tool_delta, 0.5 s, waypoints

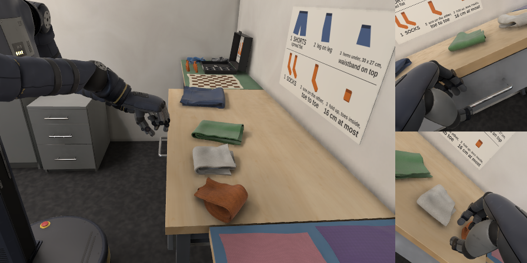R -98 330 665, 25 97 7, 94 -26 23, 12, tips 15 28 124, 15 66 126, 7 43 74, -10 40 66, -22 39 60. L -184 509 1029, 43 84 -33, -90 44 -3, 28, tips 15 -25 124, 21 -68 126, 4 -69 125, -13 -69 122, -27 -71 109. Base. Camera 624, 2 45 89, 100 -4 0

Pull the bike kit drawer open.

R465484495490501492499t500500501i500500500m500500500r500500500l501500499 L500496536503497495499t500500500i500500500r500500500l500500500 B500500500
